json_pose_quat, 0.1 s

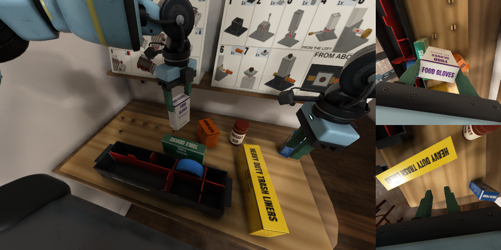R 470 -188 197, 0 1 -100, 100 -2 0, 26. L 519 155 247, 0 0 -100, 92 -40 0, 70. Base. Camera 199 25 477, 68 22 -70, 30 -95 0
{"right": {"position": [0.470, -0.188, 0.197], "rotation": [0.003, -0.714, -0.700, -0.002], "gripper": 0.026}, "left": {"position": [0.519, 0.155, 0.247], "rotation": [0.000, -0.837, -0.548, -0.003], "gripper": 0.070}, "base": [0.000, 0.000, 0.000]}

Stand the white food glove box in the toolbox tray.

{"left": {"position": [0.487, 0.160, 0.250], "rotation": [0.000, -0.908, -0.418, -0.003], "gripper": 0.060}}
